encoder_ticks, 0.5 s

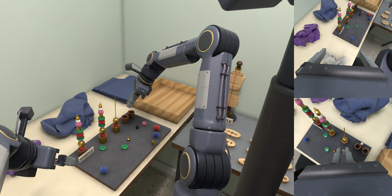R joints 58 15 18 92 11 52 101, 437 -483 952, 44 22 -87, 45 -89 0, 15. L joints -6 21 23 104 8 39 -56, 441 -32 1028, 18 -63 -76, -96 -27 0, 110. Torso joints 458. Camera 35 284 1489, 33 -80 -51, -91 -40 3
2706,2214,2249,3091,2176,2634,3201,15,1983,2284,2306,3234,2139,2488,1413,110,458

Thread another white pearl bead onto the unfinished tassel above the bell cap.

2625,2234,2254,2970,2125,2730,3291,10,1983,2284,2306,3234,2139,2488,1413,110,458
